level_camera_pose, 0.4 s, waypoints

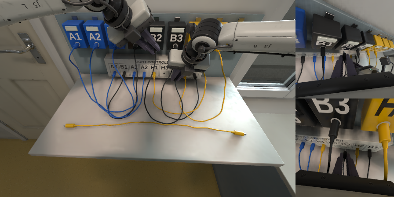R 122 346 454, -8 86 50, 99 12 -4, 12. L 24 218 459, 53 70 47, 81 -59 -4, 12. Base. Camera 407, 0 73 69, 100 0 0
R530587363492586550599512496012 L506555365553570547581441496012 B500500500

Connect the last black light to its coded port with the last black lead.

R531586364492586550599512496000 L506554365553570548581441496000
